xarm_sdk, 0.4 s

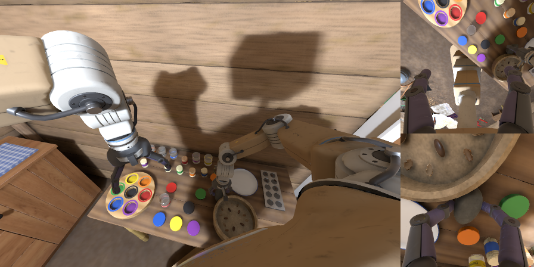R 298 -299 33, 0 0 -100, 49 87 0, 40, tips 0 -28 145, 0 29 146. L 348 -16 390, 0 0 -100, 0 -100 0, 126, tips 0 75 146, 0 -74 147. Base. Head -32 42. Camera 87 -47 746, 63 -39 -67, -53 -85 0
right.set_servo_cartesian([298.4, -298.8, 32.8, 179.9, 0.2, 150.6])
right.set_gripper_position(270)
right.move_thumb(0.0, -27.9, 145.3)
right.move_index(0.0, 28.7, 146.3)
left.set_servo_cartesian([347.5, -15.8, 390.4, -179.9, 0.1, 0.0])
left.set_gripper_position(850)
left.move_thumb(0.0, 74.6, 146.0)
left.move_index(0.0, -74.0, 146.6)
base.move(0.0, 0.0, 0.0)
head.move(-31.9, 42.0)

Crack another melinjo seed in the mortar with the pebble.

right.set_servo_cartesian([303.8, -299.4, 70.3, 179.9, 0.3, 150.5])
right.set_gripper_position(171)
right.move_thumb(0.0, 7.0, 129.3)
right.move_index(0.0, -20.4, 119.3)
left.set_servo_cartesian([347.4, -15.7, 390.4, -180.0, 0.1, 0.0])
base.move(0.0, -0.2, 0.0)
